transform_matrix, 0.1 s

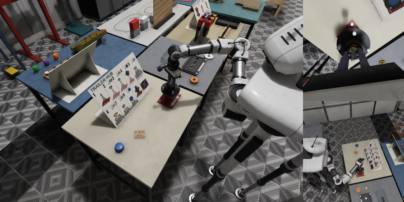R 650 -32 165, 0 0 -100, 95 -30 0, 28. Base. Camera 192 643 944, 44 -47 -77, -73 -68 0
matrix: 0.304 0.953 -0.003 0.650 0.953 -0.304 -0.004 -0.032 -0.004 -0.002 -1.000 0.165; gripper: 0.028
base: 0.000 0.000 0.000

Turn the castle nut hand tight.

matrix: 0.715 0.699 -0.001 0.652 0.699 -0.715 -0.009 -0.032 -0.007 0.006 -1.000 0.167; gripper: 0.020
